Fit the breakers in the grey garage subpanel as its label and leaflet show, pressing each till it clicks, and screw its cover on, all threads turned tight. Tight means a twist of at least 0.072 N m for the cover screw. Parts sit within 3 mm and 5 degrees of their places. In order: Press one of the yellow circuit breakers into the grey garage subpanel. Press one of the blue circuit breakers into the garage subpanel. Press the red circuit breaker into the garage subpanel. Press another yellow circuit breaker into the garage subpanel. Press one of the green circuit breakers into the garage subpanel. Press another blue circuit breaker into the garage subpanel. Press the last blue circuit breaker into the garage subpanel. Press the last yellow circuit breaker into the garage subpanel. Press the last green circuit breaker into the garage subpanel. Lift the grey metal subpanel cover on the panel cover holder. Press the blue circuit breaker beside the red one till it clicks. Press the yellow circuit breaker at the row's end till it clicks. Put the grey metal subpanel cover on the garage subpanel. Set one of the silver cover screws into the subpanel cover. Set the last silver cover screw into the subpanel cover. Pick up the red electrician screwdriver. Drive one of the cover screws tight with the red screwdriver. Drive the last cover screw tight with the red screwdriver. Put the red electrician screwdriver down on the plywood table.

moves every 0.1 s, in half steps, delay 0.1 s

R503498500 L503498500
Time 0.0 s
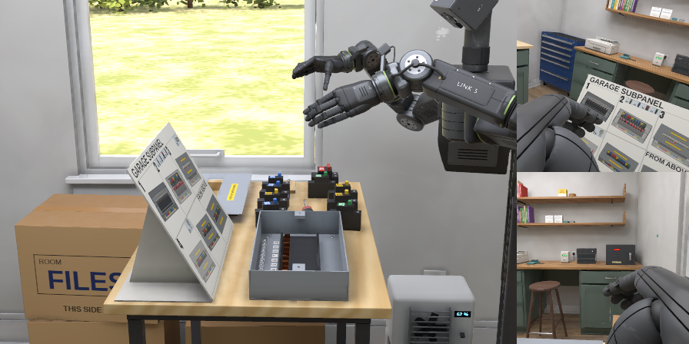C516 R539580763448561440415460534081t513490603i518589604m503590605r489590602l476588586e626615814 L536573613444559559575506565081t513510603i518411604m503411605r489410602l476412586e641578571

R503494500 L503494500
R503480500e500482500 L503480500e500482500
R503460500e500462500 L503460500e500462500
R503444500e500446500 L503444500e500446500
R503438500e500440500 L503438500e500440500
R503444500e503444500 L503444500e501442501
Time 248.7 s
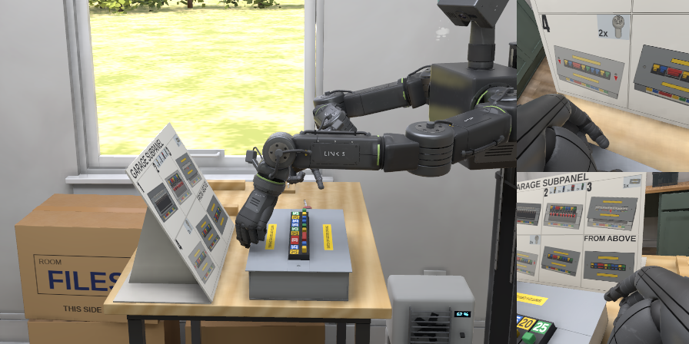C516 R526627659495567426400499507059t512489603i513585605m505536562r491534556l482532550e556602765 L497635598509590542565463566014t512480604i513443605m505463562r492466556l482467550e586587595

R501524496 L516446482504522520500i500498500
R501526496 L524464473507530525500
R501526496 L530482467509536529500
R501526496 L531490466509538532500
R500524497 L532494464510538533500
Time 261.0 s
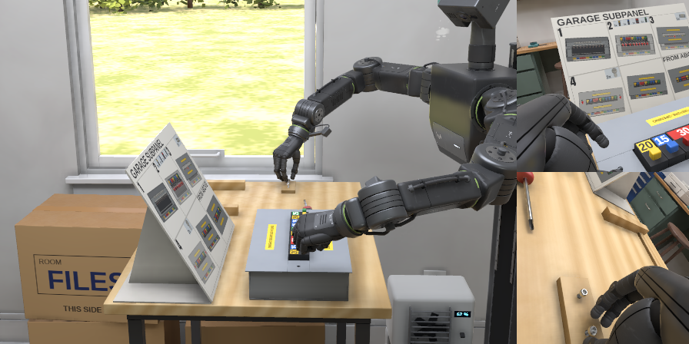C516 R523649749500600500425500434018t513524604i520555605m505555605r492534556l482533550e591584816 L525626563490580559598517493015t512480604i513442605m505463562r492466556l482467550e613597576

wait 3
Rt500502500i500498500m500498500
R500500500t500504500i500496500m500496500
hold
Rt500504500i500496500m500496500
Rt500503500i500496500m500496500
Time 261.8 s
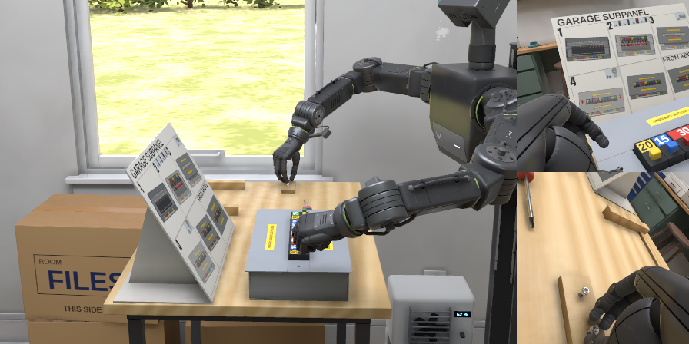C516 R522649749500600500425500434010t513528604i520551605m505551605r492534556l482533550e590584816 L525626563490580559598517493015t512480604i513442605m505463562r492466556l482467550e613597576

Rt500503500i500496500m500496500
Rt500503500i500496500m500496500
Rt500503500i500495500m500496500
Rt500499500i500499500m500496500
Ri500501500m500495500
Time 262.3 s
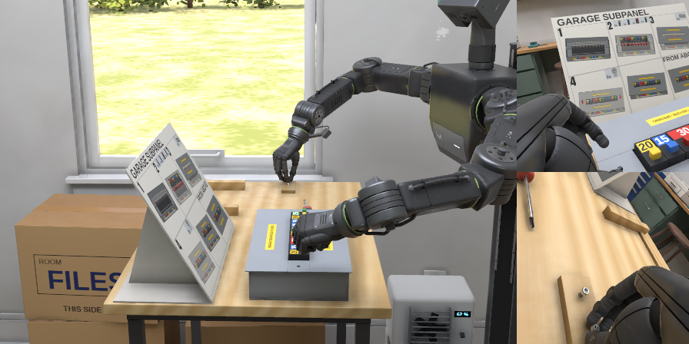C516 R522649749500600500425500434003t513530605i520546606m505545605r492534556l482533550e590584816 L525626563490580559598517493015t512480604i513442605m505463562r492466556l482467550e613597576

Rt500504499i499498499m500500499r500500499l500500499
Rm500501499r500500498l501500498
hold
Rm500499499r500500498l501501498
Rr500500498
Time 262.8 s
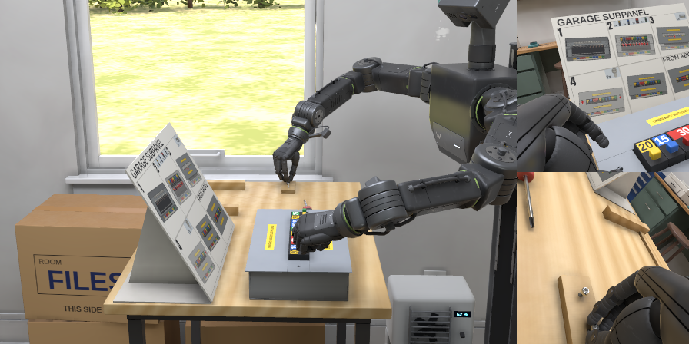C516 R523649749500600500425500434002t512531604i520547606m505545604r492534554l482533548e590584816 L525626563490580559598517493015t512480604i513442605m505463562r492466556l482467550e613597576

hold
hold
hold
R501486501
R501472499
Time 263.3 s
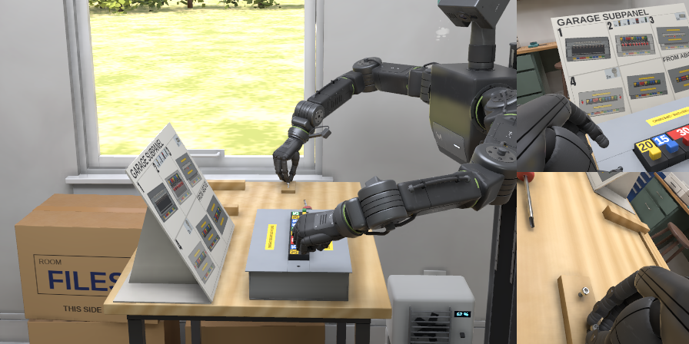C516 R523649749500600500425500434002t512531604i520547606m505545604r492534552l483534547e590584816 L525626563490580559598517493015t512480604i513442605m505463562r492466556l482467550e613597576

R501458496
R501450493t501503499i500497499m500500501
R504446487
R502446483
R502460486
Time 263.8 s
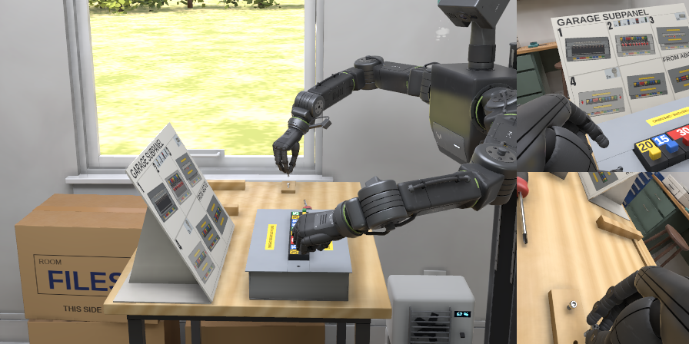C516 R523640747500600500425500434002t513531604i521546605m505545605r492534552l483534547e591582816 L525626563490580559598517493015t512480604i513442605m505463562r492466556l482467550e613597576

hold
R503490497
hold
hold
Rm500498498
